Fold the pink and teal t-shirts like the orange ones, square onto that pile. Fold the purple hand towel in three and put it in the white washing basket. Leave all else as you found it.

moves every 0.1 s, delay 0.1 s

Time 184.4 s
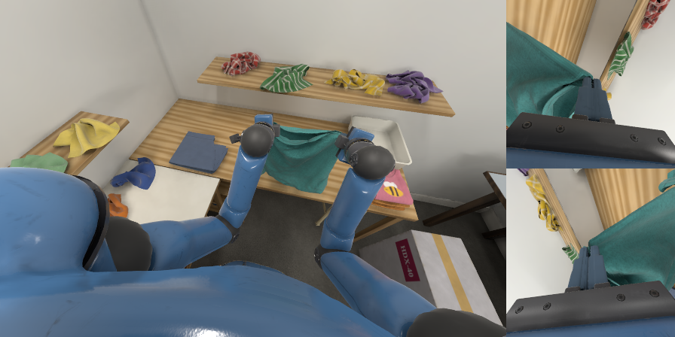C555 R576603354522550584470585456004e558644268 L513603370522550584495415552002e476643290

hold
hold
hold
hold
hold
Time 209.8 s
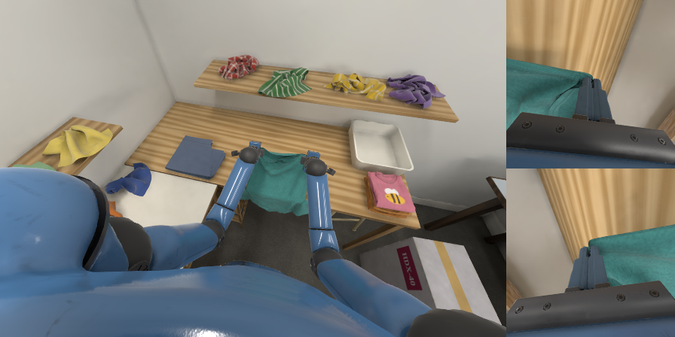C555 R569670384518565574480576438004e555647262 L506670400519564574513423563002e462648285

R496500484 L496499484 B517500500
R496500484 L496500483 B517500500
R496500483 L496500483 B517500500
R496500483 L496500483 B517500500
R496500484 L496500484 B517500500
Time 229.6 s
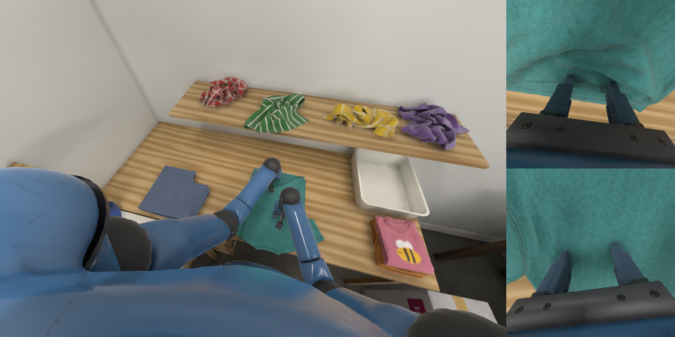C555 R534706320500600500403500525060e551652242 L525705377509594533403500525049e474642293

L501500506
L502500508
L502500508
L502500507
L502500507
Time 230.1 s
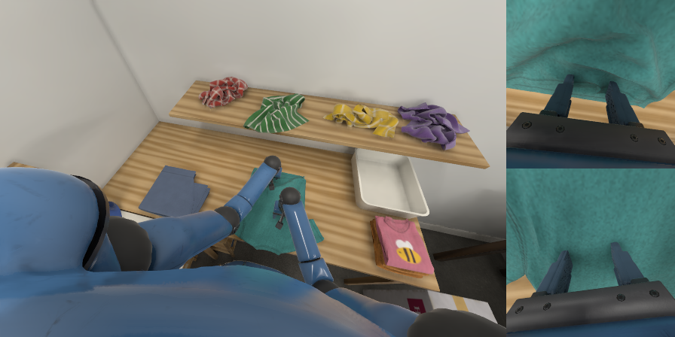C555 R534706320500600500403500525060e551652242 L525705380509594533403500525049e475640295

L501500507
L501500507
L502500507
L502500507
L502500507
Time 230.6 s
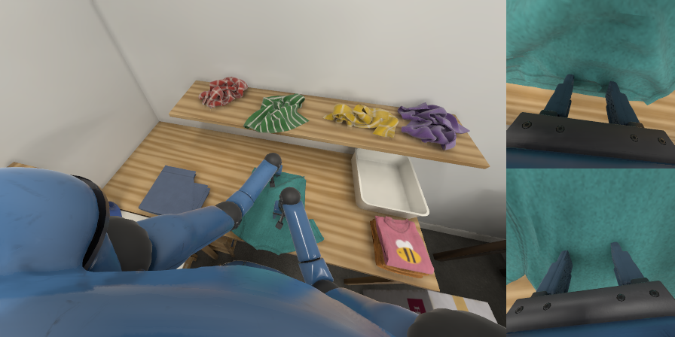C555 R534706320500600500403500525060e551652242 L526705384509594533403500525049e477638299

L502500507
L502500507
L502500507
hold
hold
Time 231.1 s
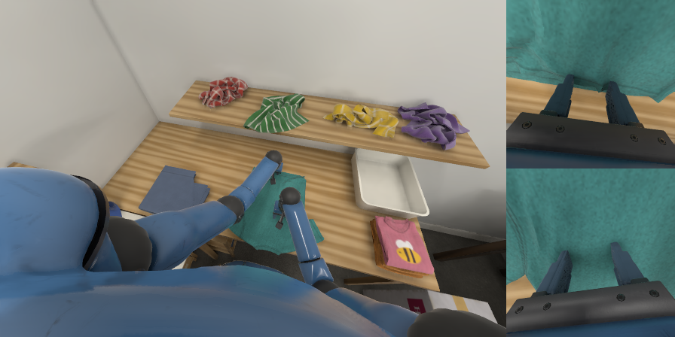C555 R534706320500600500403500525060e551652242 L527705388509594533403500525049e479635303

hold
R500494499500500499497 L499493500
R500487499500500499505 L499486499
R500486500 L498485497
R500487500 L497488494
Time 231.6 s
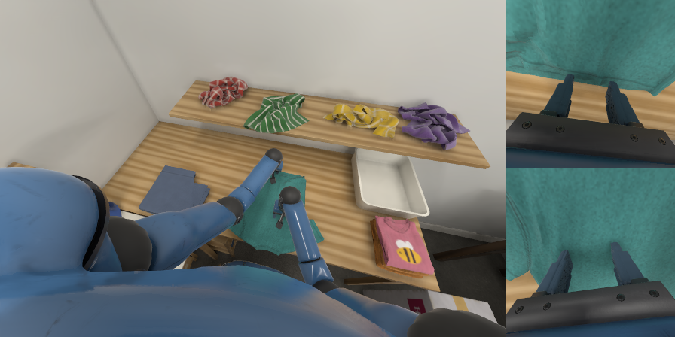C555 R534703320501600500403501525056e551652242 L527701387509594533403500525049e478636302

R500489502501500500500 L493490492500500501500
R501492504502500500500 L488492490498500501497
R501494508503500499500 L480493486497500501500
R501494511503500499496 L474494481497500501500
R501494513503500499500 L469494477
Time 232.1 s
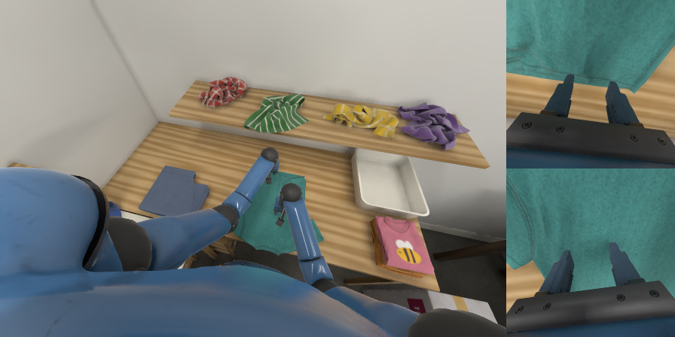C555 R534698322501600503403501524051e550652243 L519696381507595530403500525049e474640296

R501495515503500499500 L466494474497500501500
R501496517 L465496472
R502496519502500500497 L465497472497500501500
R502497519503500500500 L467498472497499501497
R501497519503500499500 L471498473497499501496
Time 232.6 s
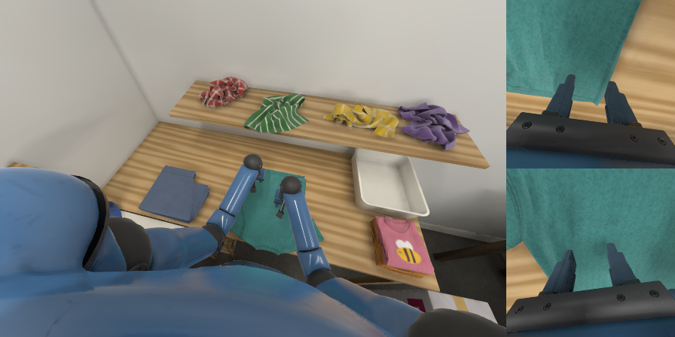C555 R535695333502600509403500525048e549651251 L499693365506597525403500524044e460650279

R499497521504500499500 L475499472497500501500
R497498524505500499495 L477499472
R494498527505500499500 L477500471498500501500
R492497530505500499500 L477500470498500501500
R489498532505500498500 L478499470498500500500
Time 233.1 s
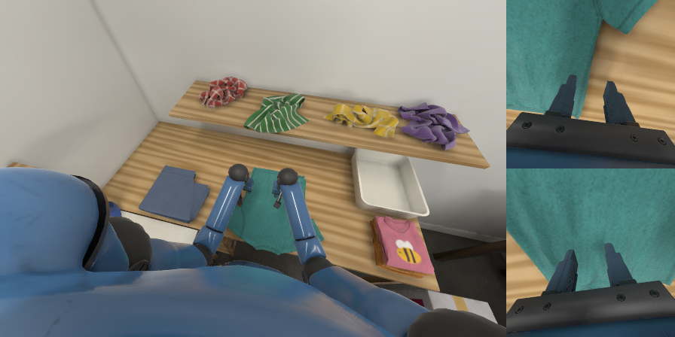C555 R533694345504599516403500525043e548649257 L487693351505597522403500525042e454652268

R487498534505500498496 L479500469498500500497
R485498535505500499500 L481500471498500501500
R484498535506500499497 L483500472498500501495
R483499533506500499500 L486500475498500501500
R482499531505500499500 L488500478498500501500
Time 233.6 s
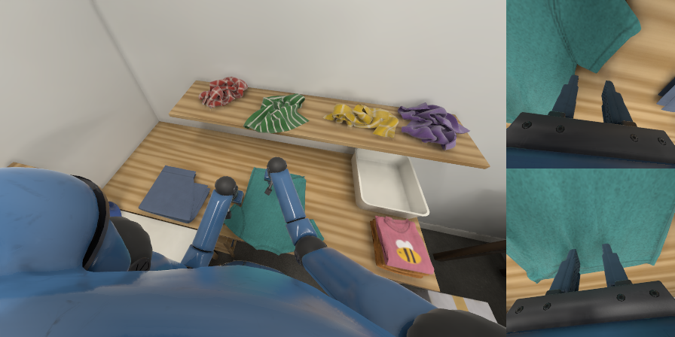C555 R526694364507597525403501525036e543643271 L476693334505598518403500525037e447653252

R481499530504500499500 L490500481498500501500
R479500529503500500500 L492500484498500500500
R476500529503500500500 L493501485498500500500
R474500529503500500496 L494502486
R474500526 L496502489499500501500
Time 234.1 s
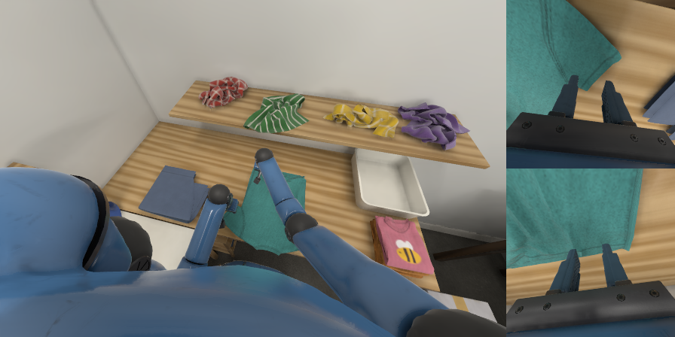C555 R514694381509595531403501525036e535632286 L471693325504599515403500525037e444652243

R476500522502500500500 L497502492498500501500
R481500516 L498501495
R491500508 L499500497
hold
hold
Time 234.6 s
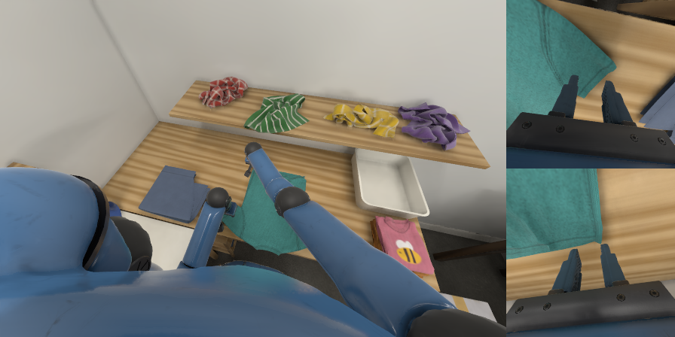C555 R505694390509594533403500525032e527615299 L470694321503599513403500525037e443651239

hold
hold
hold
hold
R500505499e500506499 L500505500e500505500
R500512499e500514499 L500512500e500512500
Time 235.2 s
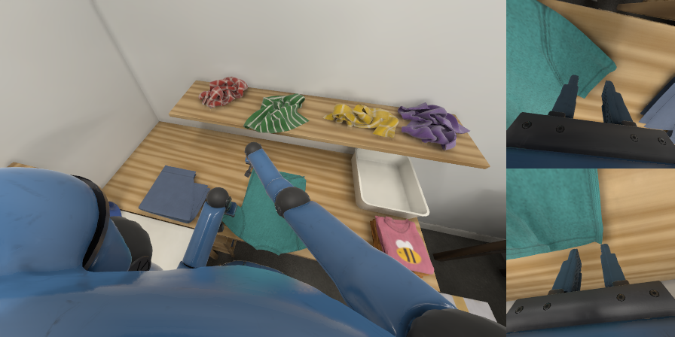C555 R505694390509594533403500525032e527615299 L470694322503599513403499525037e443651239

R500518500e500519500 L500518500e500518500
R500518501e500520500 L500518500e500520500
R500514501e500516500 L500514500e500516500
R500507500 L500506500
hold
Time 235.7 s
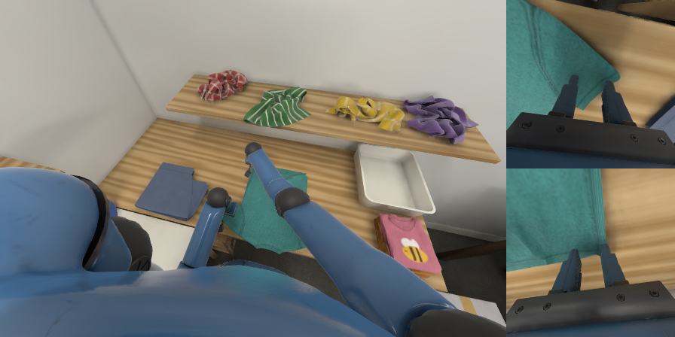C555 R505694390509594533403500525032e527615299 L470693321503599513403499525037e443651239

hold
hold
hold
hold
R500501500 L498504499
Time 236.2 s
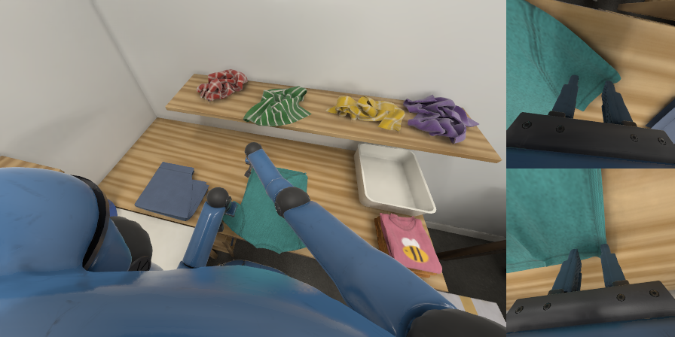C555 R505694390509594533403500525032e527615299 L470694322503599513403499525037e443651240

R500503500 L497507498500500499500
R499504500 L496507498
R499503500 L496506498
L498504498
R500501500500499499500
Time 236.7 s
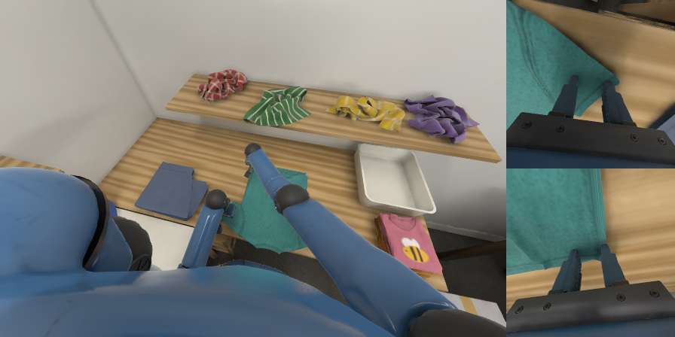C555 R504696390509594533403500525032e526613301 L469697321504599513403500525037e443651238

L500500500
R500500500500500500500
hold
L500501500
R500501500
R500502500 L500502500
